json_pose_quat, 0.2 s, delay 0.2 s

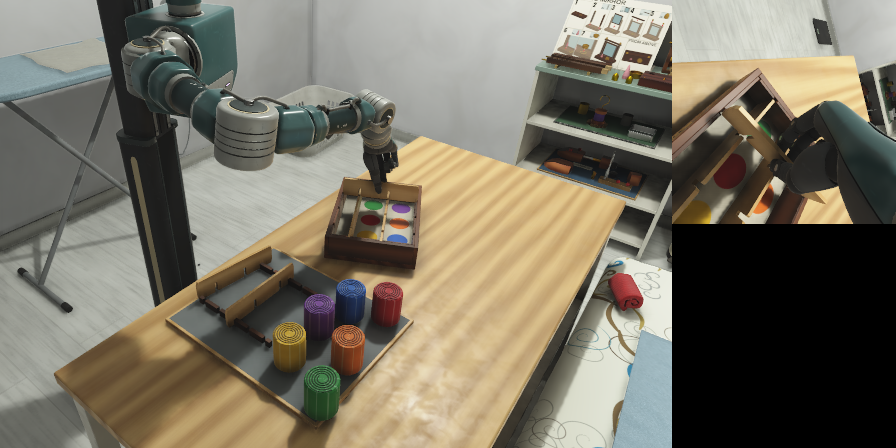R 508 0 84, 27 -13 -95, -23 95 -20, 0, tips 17 40 123, 21 55 122, 3 52 120, -10 40 66, -21 39 59. Base. Camera 688 -1043 689, -21 80 -56, 96 28 4
{"arm": {"position": [0.508, 0.000, 0.084], "rotation": [0.128, -0.128, 0.980, -0.085], "gripper": 0.000, "thumb": [0.017, 0.040, 0.123], "index": [0.021, 0.055, 0.122], "middle": [0.003, 0.052, 0.120], "ring": [-0.010, 0.040, 0.066], "little": [-0.021, 0.039, 0.059]}, "base": [0.000, 0.000, 0.000]}

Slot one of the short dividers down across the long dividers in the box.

{"arm": {"position": [0.508, -0.001, 0.081], "thumb": [0.019, 0.060, 0.115], "index": [0.020, 0.045, 0.118], "middle": [0.004, 0.045, 0.116], "ring": [-0.010, 0.040, 0.065]}}
